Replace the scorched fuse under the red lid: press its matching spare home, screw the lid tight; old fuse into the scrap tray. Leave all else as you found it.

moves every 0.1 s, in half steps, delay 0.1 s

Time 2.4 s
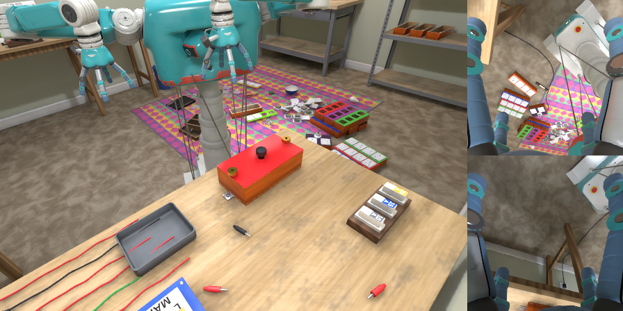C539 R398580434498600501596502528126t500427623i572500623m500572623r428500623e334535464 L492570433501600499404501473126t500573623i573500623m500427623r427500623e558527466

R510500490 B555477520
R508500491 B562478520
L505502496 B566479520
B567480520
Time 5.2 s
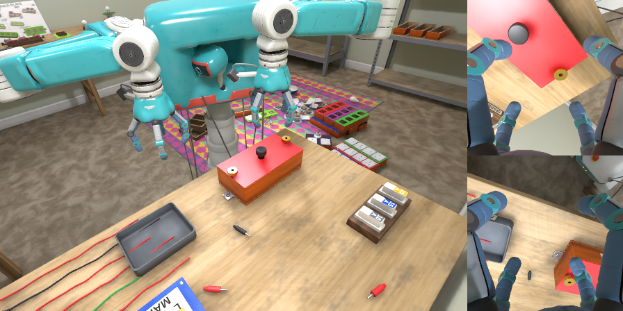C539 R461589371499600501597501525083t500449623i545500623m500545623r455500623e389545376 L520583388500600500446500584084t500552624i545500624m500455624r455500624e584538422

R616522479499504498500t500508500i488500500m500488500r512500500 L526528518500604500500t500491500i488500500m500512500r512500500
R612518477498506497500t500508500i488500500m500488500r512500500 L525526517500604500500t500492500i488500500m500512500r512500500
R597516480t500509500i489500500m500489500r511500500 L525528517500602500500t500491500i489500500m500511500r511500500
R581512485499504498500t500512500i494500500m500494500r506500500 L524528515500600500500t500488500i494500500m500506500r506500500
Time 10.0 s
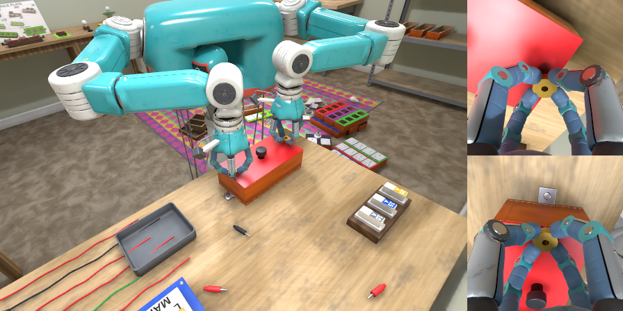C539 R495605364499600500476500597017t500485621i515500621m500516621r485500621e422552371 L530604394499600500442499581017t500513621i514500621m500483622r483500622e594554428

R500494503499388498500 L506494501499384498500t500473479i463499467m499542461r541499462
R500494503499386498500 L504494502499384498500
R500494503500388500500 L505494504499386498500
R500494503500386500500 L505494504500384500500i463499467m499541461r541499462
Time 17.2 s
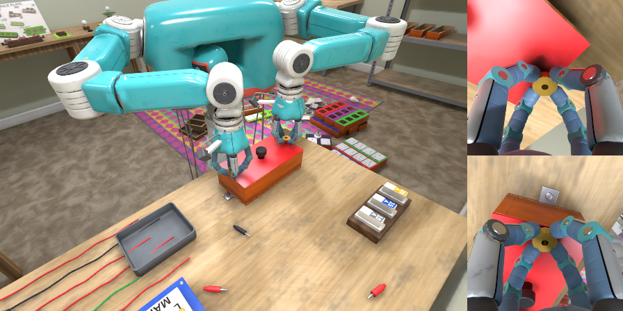C539 R494604364499600500459499591017t500484622i515500622m500515621r485500621e422551371 L530603394500600500427500569018t500515622i515500622m500484623r484500622e594552428

R501494502499380498500 L501496502499378498500t500478485i466500474m500534473r532500475
R501494502500378497500 L500494503499378498500t500477484i465500473m500535472r533500474
R501494502500380497500 L500494503499380498500t500474481i462500468m500538467r536500469
R501494502499380498500 L500494503499380498500t500479486i467500476m500534475r531500477
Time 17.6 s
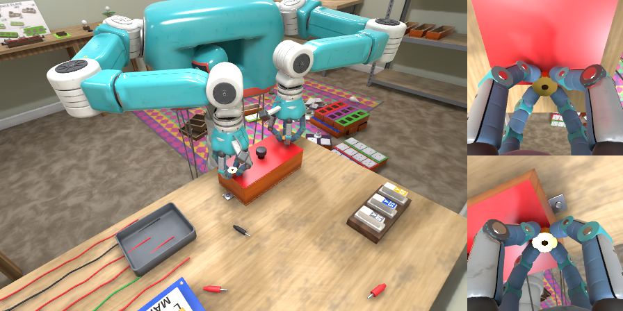C539 R494604364500600500403500526017t500485622i515500622m500515621r484500621e422551371 L530603394500600500401500486017t500515622i515500622m500484623r484500622e594553428

R501494502499380498500 L500494503500380500500
R502494503499380498500 L500494503500380500500
R502494503499378498500 L500496503499380498500
R500494503500380500500 L500496503499380498500
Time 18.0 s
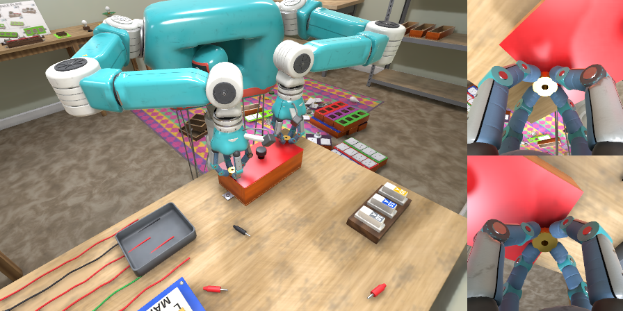C539 R495604364500600500419500442017t500485622i515500622m500515621r484500621e422550371 L531603394500600500448500415018t500515622i515500622m500484623r484500622e594554428

R500494503500380500500 L500494503500380500500
R500494503500378500500 L500494503500380500500
R500494503502378499500 L500494503499380498500
R500494503502380499500 L500494503499380498500
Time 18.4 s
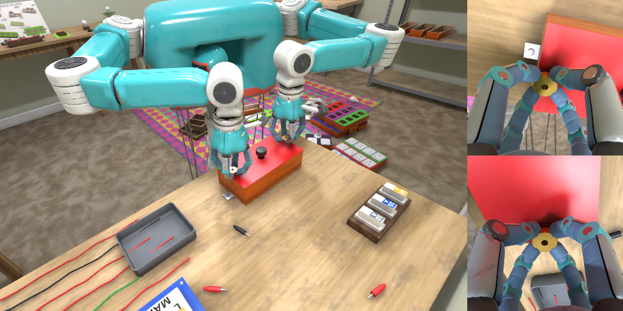C539 R495604364500600500495500400017t500484622i515500622m500515621r484500621e422549371 L531603394500600500533500406018t500515622i515500622m500484623r484500622e594556429

R500494503499382498500 L500496503499380498500
R500494503499380498500 L500496503500380500500
R500494503500380500500 L500494503500382500500
R500494503500388500500 L500494503499390498500
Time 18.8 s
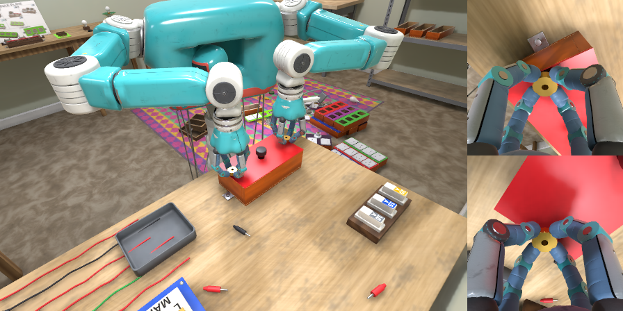C539 R495604364500600500573500432017t500484622i515500622m500515621r484500621e422549371 L531603394500600500594500465018t500515622i515500622m500484623r484500622e594558429

R500494503499404498500 L500494503499404498500
R500494503499444498500 L500494503500442500500
R501494502500480500500
L498496501500496500500
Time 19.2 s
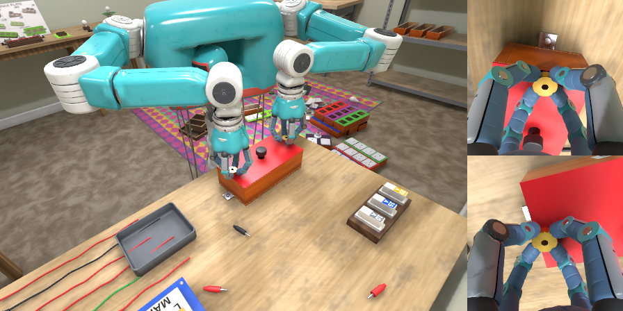C539 R495604364500600500596500471017t500484622i515500622m500515621r484500621e422549371 L531603394500600500600500510018t500515622i515500622m500484623r484500622e593559429

hold
hold
R500494503500502500500t500524483i467500474m499468475r533500475 L500494503500504500500t500482489i472500482m500529481r527500483
R500494503500506500500t500509496i487500494m500487494r513500494 L500494503500506500500t500494497i489500495m500511495r510500495
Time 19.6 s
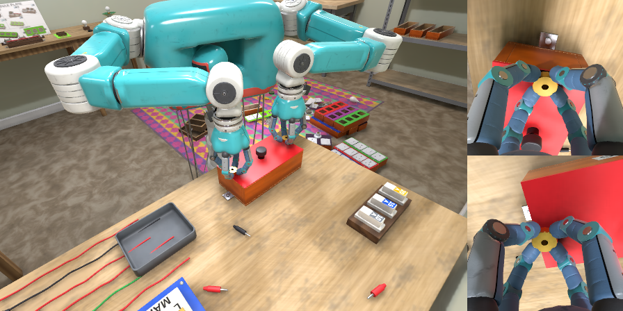C539 R495604364500600500596500471017t500484622i515500622m500515621r484500621e422549371 L531603394500600500600500509018t500515622i515500622m500484623r484500622e593559429

R500494503500510500500t500499500i501500500m500501500r499500500 L500496503500510500500t500501500i501500500m500499500r499500500
R500494503498520501500t500498500i502500500m500502500r498500500 L500496503500520500500t500502500i502500500m500498500r498500500
R500496503498550501500t500497499i503500499m500503499r498500499 L500496503500550500500t500503500i503500500m500497500r498500500
R500498503500584500500t500497499i503500499m500503499r497500499 L498496501500584500500t500504499i503500499m500497499r497500499
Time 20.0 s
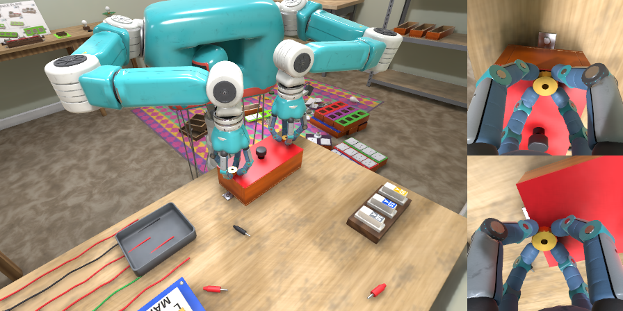C539 R495604364500600500588500453023t500481622i518500622m500518622r481500622e422548371 L531603394500600500600500490024t500518622i518500623m500481623r481500623e593558429

R498498501500606500500t500495500i506500500m500505500r495500500 L498498501500606500500t500506500i506500499m500494499r495500499
R498498501501616502500t500496501m500505501r494500501 L501498502500614500500t500504501i505500500m500495500r495500500
R498498501501620502500i504500501r496500501 L501498502498618501500
R500498503500622500500m500503501r498500501 L500496503500622503500
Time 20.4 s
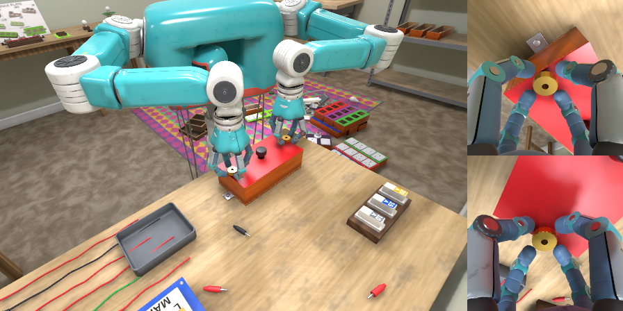C539 R495604364499600500525500403033t500476622i523500622m500522622r476500622e422549371 L531603394500600500561500420034t500524623i523500623m500476623r477500623e594556429

R498498501500620500500t500499501i502500501m500502501 L498498501500622500500
R498496501500620500500 L498498501500620500500
R498496501500620500500 L500498503500618500500t500501500
R500496503501620502500 L501496502500620500500
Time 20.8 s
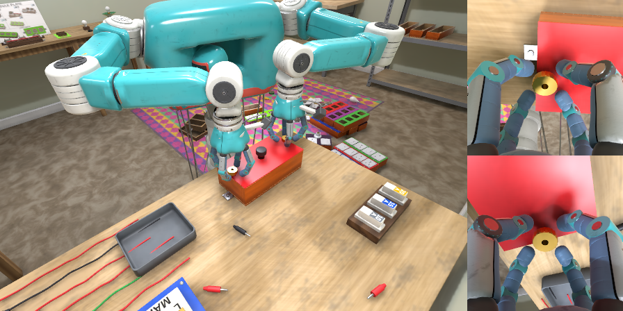C539 R495604364500600500441500419035t500475623i524500623m500524623r475500623e422549371 L531603394500600500476500403034t500524623i523500623m500476623r476500623e594555429

R500498503501620502500 L500496503500620500500
R501498502500620500500 L498498501501620502500
R500498500498622501500 L500498500501620502500
R498496501500622503500 L501496502500620500500
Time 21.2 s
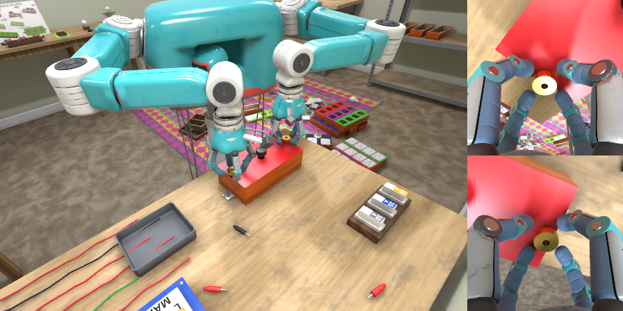C539 R495604364500600500400500495035t500475623i525500623m500524623r475500623e422550371 L531603394500600500410500457035t500525623i523500623m500476623r476500623e594553428

R500496503501620502500 L500496503500620500500
R500498503500620500500 L500498503500622500500
R498498501500620500500 L500498500501622502500
R500496500500620500500 L500496500501620502500
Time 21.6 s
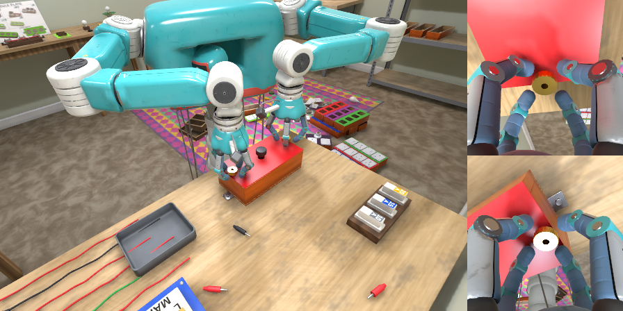C539 R495604364500600500433500575035t500475623i525500623m500524623r475500623e422550371 L531603394500600500410500543035t500525623i523500623m500476623r476500623e594552428

R500496500498620501500 L498496501501618502500
R500498503500622503500 L500498503500620500500
R500498503501620502500e498512501 L500498503498620501500
R500498503500620500500 L500498503501620502500
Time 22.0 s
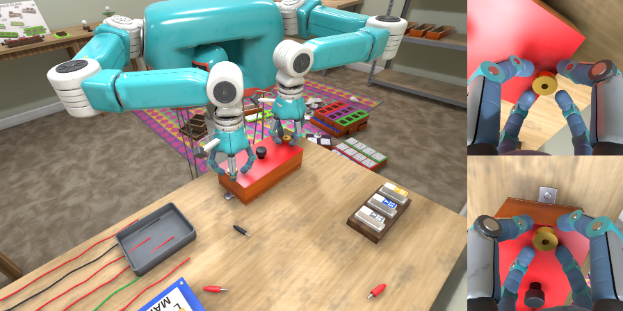C539 R495604364500600500516500599035t500475623i525500623m500524623r475500623e422552371 L531603394500600500476500597035t500525623i524500623m500476623r476500623e594551428

R500498503500620500500 L498498501501620502500
R501496502500618500500 L498496501500618500500
R500496500501610502500 L500496503500610500500
R498498501501596502500 L500498503500596500500
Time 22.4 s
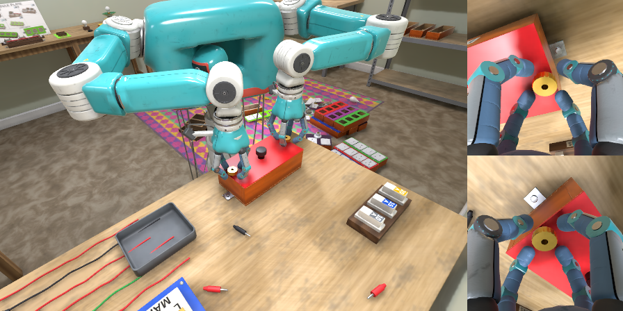C539 R495604364500600500585500553035t500475623i525500623m500524623r475500623e422553371 L531603394500600500558500582035t500525623i524500623m500476623r476500623e594550428

R500498503500558500500 L500498500500558500500
hold
hold
hold
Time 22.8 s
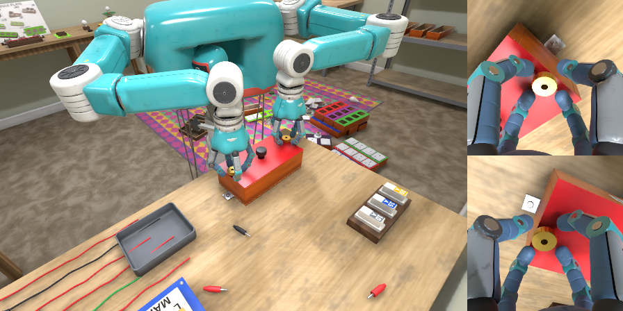C539 R495604364500600500596500529035t500475623i525500623m500524623r475500623e422553371 L531603394500600500577500564035t500525623i524500623m500476623r476500623e594550428

R498498501500498500500t500509500i492500500m500492500r508500500 L498498501500498500500t500491500i493500500m500508500r507500500
R498498501500494500500t500505499i495500499m500495499r505500499 L500498503500496500500t500495499i496500499m500505499r504500499
R498496501500490500500t500515493i478500490m500479490r521500491 L500496503500490500500t500485493i479500490m500521490r521500490
R500496503500482500500t500505500i495500500m500495500r504500500 L500496503500480500500t500495500i496500500m500505500r504500500
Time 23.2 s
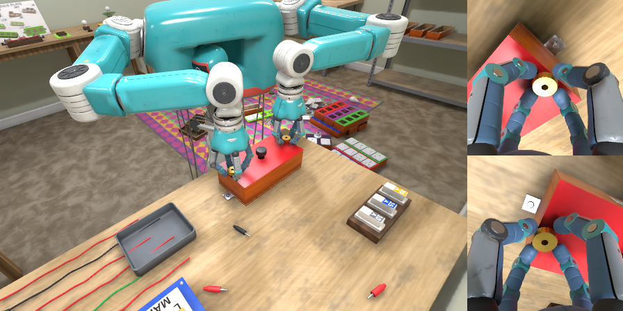C539 R495604364500600500594500533022t500482622i517500622m500517622r482500622e422553371 L531603394500600500574500567022t500517622i517500621m500482622r482500621e594550428

R501496502500450500500t500501500i499500500m500499500r500500501 L498496501500448500500t500500501i500500501m500501500r500500501
R501496502499416498500t500514493i481500490m500481490r519500490 L498496501497416500500t500488494i482500491m500520489r518500491
R501498502499394498500t500526481i465500472m500466472r535500472 L501498502499396498500t500475482i466500473m500536471r534500473
R500496500499384498500t500531475i460500463m500461463r539500463 L501498502500386500500t500470476i461500463m500540462r539500463
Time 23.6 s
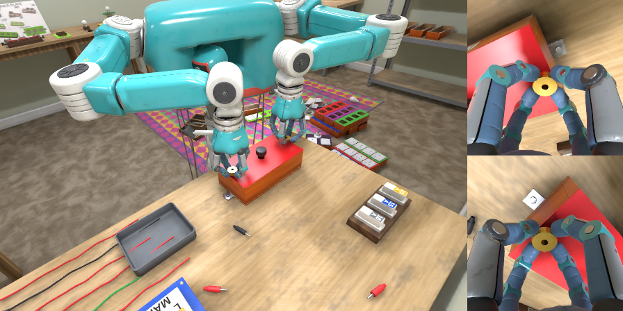C539 R495604364500600500564500577019t500483622i516500622m500515621r484500621e422553371 L531603394500600500529500596018t500515622i516500621m500484622r484500621e594551428

R500496500499380498500i461500464m500462465r538500465 L501496502500380500500t500472477i462500464m500539463r538500465
R501494502499380498500t500529478r537500467 L501496502499380498500i463500466m500539465r537500467
R501494502499378498500t500528478 L501496502499378498500t500473478
R501494502499378498500 L501494502499378498500t500473479
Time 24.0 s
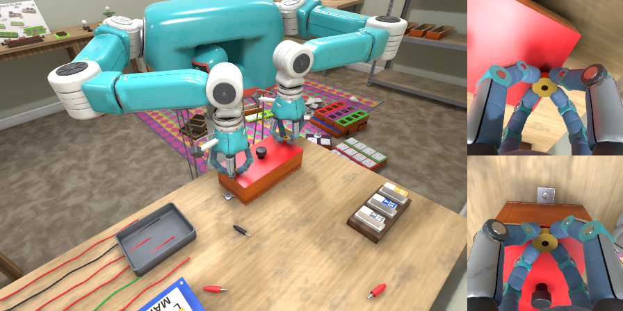C539 R495604364500600500480500598017t500485621i516500621m500515621r485500621e422552371 L530604394500600500444500583017t500515621i515500621m500484621r485500621e594552428

R501494502499380498500 L501494502500380500500
R501494502499380498500 L501496502500380500500
R501494502499380498500 L501496502499380498500
R501494502500380500500 L501494502499380498500
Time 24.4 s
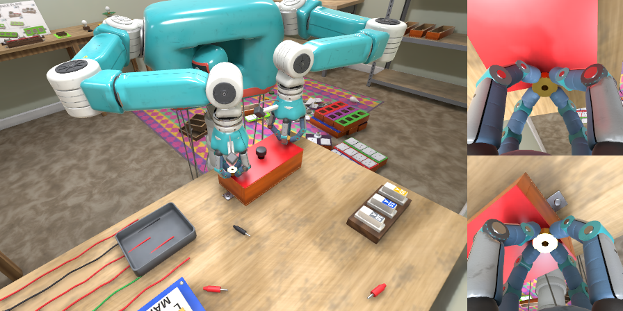C539 R495604364500600500411500546017t500485621i515500621m500515621r485500621e422551371 L530603394500600500400500509017t500515621i515500621m500484621r484500621e594553428

R501494502500380500500 L501494502499382498500
R501494502499380498500 L501496502500380500500
R501494502500380497500 L500496503500380500500
R501494502499380498500 L501494504499380498500
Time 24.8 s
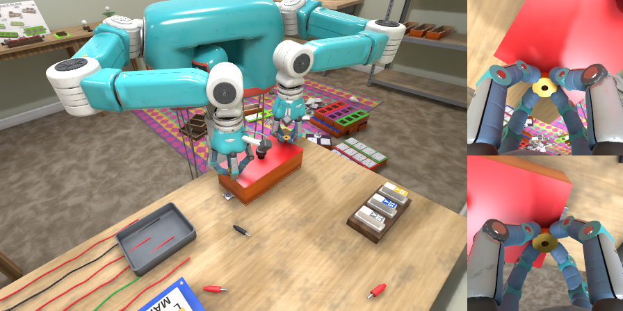C539 R495604364500600500408500461017t500485621i515500621m500515621r484500621e422550371 L530603394500600500430500428017t500515621i515500621m500484621r484500621e594554429

R501494502499380498500 L501496504499380498500
R500494503500380500500 L500496503500380500500
R501494502500380500500 L500494503500380500500
R501494502500380500500 L500494503500380500500
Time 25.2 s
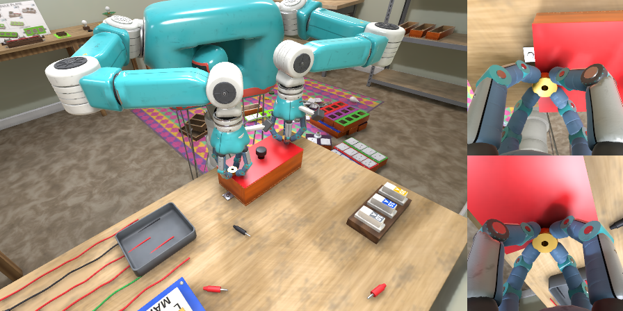C539 R495604364499600500472500404017t500485621i515500621m500515621r484500621e422549371 L531603394500600500511500401017t500515621i515500621m500484621r484500621e594556429

R500494503500380497500 L500496503499380498500
R500494503500380497500 L500496503500380500500
R501494502500380500500 L498494504500380500500
R501494502500380500500 L498494504500382500500
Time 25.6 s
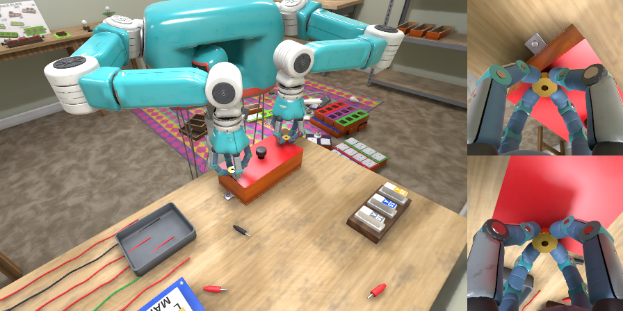C539 R495604364500600500557500418017t500484621i515500621m500515621r484500621e422549371 L531603394500600500584500446017t500515621i515500621m500484621r484500621e594557429

R500494503499390498500 L500496503499392498500
R500494503499406498500 L498496501500406500500
R501494502500442500500 L498494501500442500500
R501494502500478500500 L498494501500478500500
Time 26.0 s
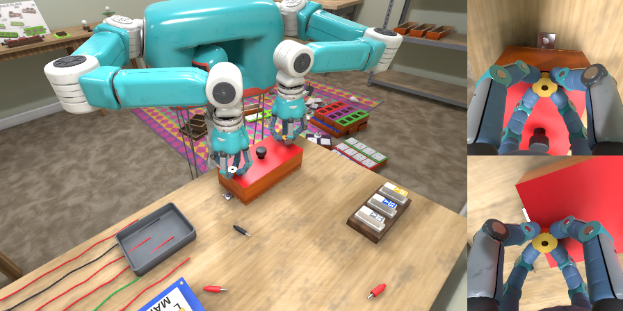C539 R495604364500600500595500470017t500484621i515500621m500515621r484500621e422549371 L531603394500600500600500508017t500515621i515500621m500484621r484500621e594559429

hold
hold
R500494503500504500500t500523485i469500476m500469477r531500477 L498496501500502500500t500479485i469500476m500532475r530500477
R500494503500506500500t500508496i487500494m500488494r512500494 L498496501500506500500t500492496i488500494m500513494r512500494
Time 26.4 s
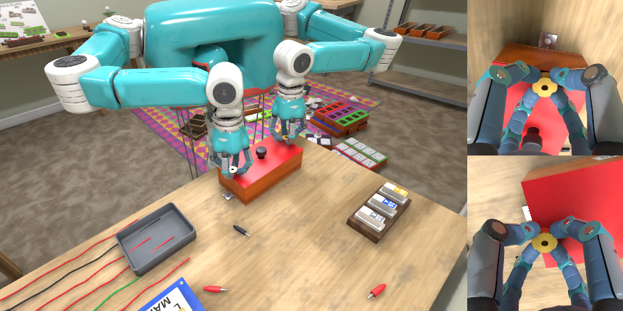C539 R495604364500600500596500471018t500484621i515500621m500515621r484500621e422549371 L531603394500600500600500509017t500515621i515500621m500484621r484500621e593559429

R501494502500510500500t500499500i501500500m500501500r499500500 L498494501500510500500t500501500i501500500m500499500r499500500
R500494503500520500500t500498500i502500500m500502500r499500500 L500496503500520500500t500502500i502500500m500498500r498500500
R500496503500552500500t500498500i502500500m500503500r498500500 L500496503500552500500t500502500i502500500m500497500r497500500
R500496503500584500500t500497499i503500499m500503499r497500499 L500498503500584500500t500503500i503500500m500497500r497500500
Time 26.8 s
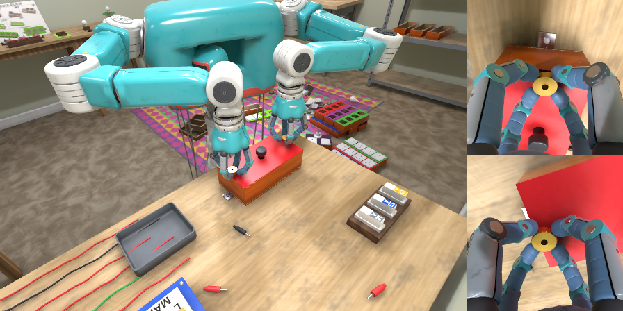C539 R495604364500600500588500452024t500481622i518500622m500518622r481500622e422548371 L531603394500600500599500489023t500518622i518500621m500481622r481500621e593558429

R500498503500606503500 L500498503500604500500m500497500r497500500
R498498501500616503500i502500500m500502500 L500498503500616500500
R498498501500620500500 L500496500500620500500t500503500i503500500m500497500r498500500
R498498501500620500500t500499501i502500501m500502501r499500501 L500496500501620502500t500504501i504500501m500497501r497500501
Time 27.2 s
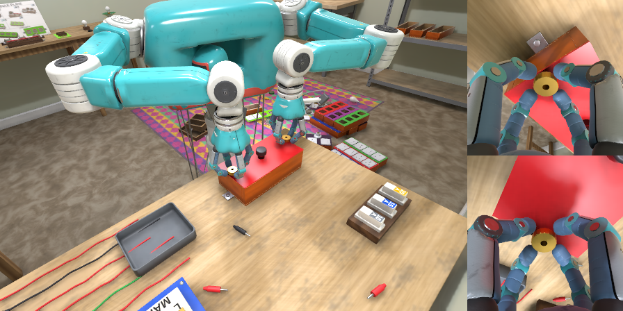C539 R495604364500600500525500403028t500478621i520500621m500520621r479500621e422549371 L531603394500600500560500420029t500521622i521500622m500479622r479500621e594556429

R498498501500620500500t500498501i503500501m500503501r497500501 L500498503501620502500t500504501i504500501m500496501r497500501
R501498502500620500500t500497501i504500501m500504501r497500501 L500498503500620500500t500503501i503500501r497500501
R498496501500622500500m500504501r497500501 L500498503498622501500i502500501r498500501
R498496501501620502500t500498501i503500501m500503501r498500501 L498496501500620500500r498500501
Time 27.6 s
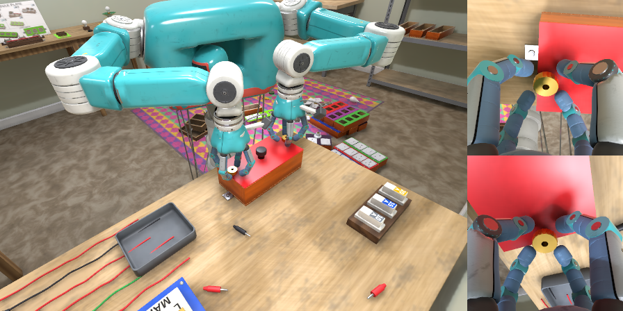C539 R495604364500600500440500420034t500476622i524500622m500524622r476500622e422549371 L531603394500600500475500403036t500525623i524500623m500475623r476500622e594555429

R500498503501620502500 L501496502500618500500
R500498503500620500500r499500501 L500498500501618502500i501500500
R498496501500620500500 L500498503501620502500
R498496501500618500500 L500496503500620500500
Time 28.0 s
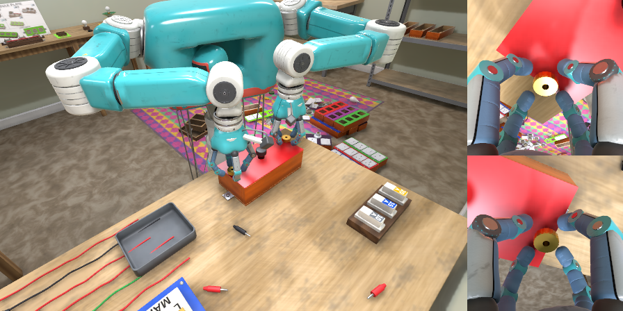C539 R495604364500600500400500495037t500475623i525500623m500525623r475500623e422550371 L531603394500600500410500457037t500525623i525500623m500475623r475500623e594553428

R498498501501620502500 L498496501500620500500
R500498503501620502500 L500498500501618502500
R501498502500620503500 L500498500501620502500
R501496502498620501500 L500498503498620501500
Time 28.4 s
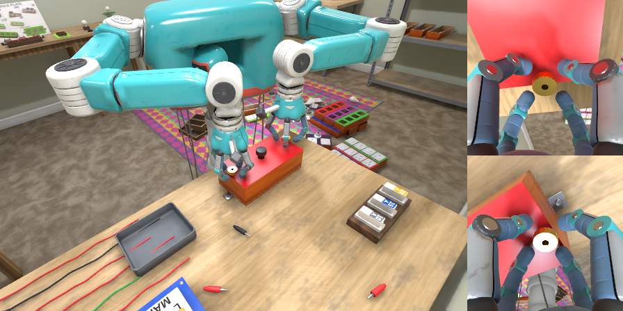C539 R495604364500600500434500575037t500475623i525500623m500525623r475500623e422550371 L531603394500600500410500543037t500525623i526500623m500475623r475500623e594552428

R498496501500620500500 L500498503498618501500
R498498501500620500500e496512501 L500496503500620500500
R498498501501620502500 L498496501502620499500
R500498503501620502500 L498498501501620502500
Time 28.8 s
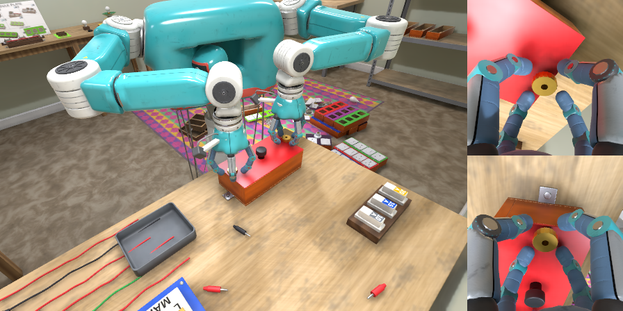C539 R495604364500600500516500599037t500475623i525500623m500525623r475500623e422552371 L531603394500600500476500597037t500525623i526500623m500475623r475500623e594551428

R500496503501620502500 L500498503501620502500
R501496502500618500500 L501498502500618500500
R501498502498610501500 L500496500500610500500
R500498503500596500500 L498496501500596500500
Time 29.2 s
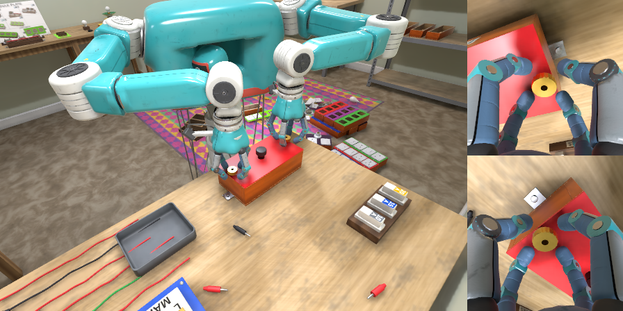C539 R495604364500600500585500553037t500475623i525500623m500525623r475500623e422553371 L531603394500600500558500582037t500525623i526500623m500475623r475500623e594550428

R500496503500558500500 L500498503500558500500
R498496501
hold
hold
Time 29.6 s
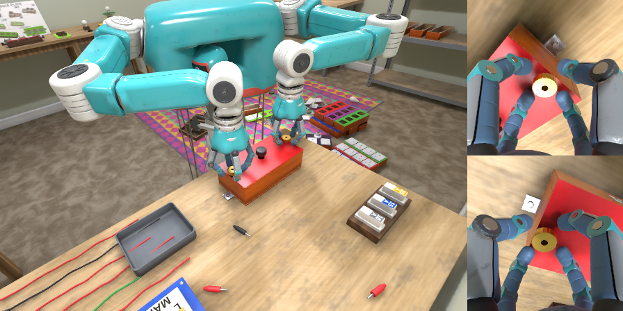C539 R495604364500600500596500529037t500475623i525500623m500525623r475500623e422553371 L531603394500600500577500564037t500525623i526500623m500475623r475500623e594550428

R500498500500498500500t500508500i492500500m500493500r509500500 L498496501500498500500t500492500i492500500m500507500r508500500
R500498500500494500500t500512500i488500500m500489500r512500500 L498496501500494500500t500489500i489500500m500511500r512500500
R500496503500490500500t500505500i495500500m500495500r505500500 L498496501500490500500t500493500i493500500m500507500r507500500
R500496503500480500500t500510495i485500493m500485494r515500493 L500498500500482500500t500491496i486500494m500514494r514500494
R500496503500450500500t500521486i470500479m500471480r529500479 L500498503500450500500t500480487i471500480m500530480r530500479
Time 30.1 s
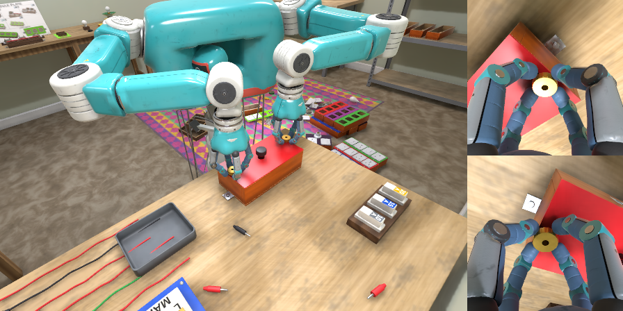C539 R495604364500600500594500535023t500482624i518500624m500518623r482500624e422553371 L531603394500600500573500568023t500517623i518500623m500481623r482500624e594550428

R500496503500416500500t500528479i463500469m500464470r537500468 L500498503499416498500t500470477i460500464m500540464r540500463
R501494502499394498500t500526481i464500471r536500470 L500496503499394498500t500475482i465500472m500535472r535500472
R501494502499384498500m500465472 L500494503499384498500t500479486i470500479m500531478r530500478
R500494503499380498500r535500471 L500494503500382500500
